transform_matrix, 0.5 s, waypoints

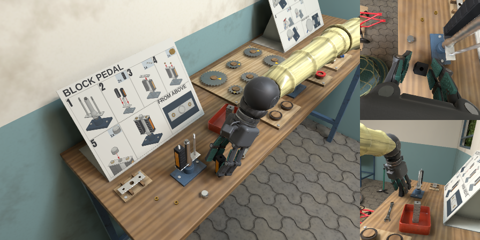R 637 -201 52, 32 37 -87, 75 -67 -1, 50. Camera 525 294 667, 31 -68 -66, -93 -37 -6
matrix: 0.581 0.747 0.325 0.637 0.646 -0.665 0.374 -0.201 0.496 -0.008 -0.868 0.052; gripper: 0.050

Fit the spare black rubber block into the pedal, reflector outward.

matrix: 0.577 0.747 0.331 0.637 0.648 -0.665 0.370 -0.201 0.496 0.001 -0.868 0.052; gripper: 0.017
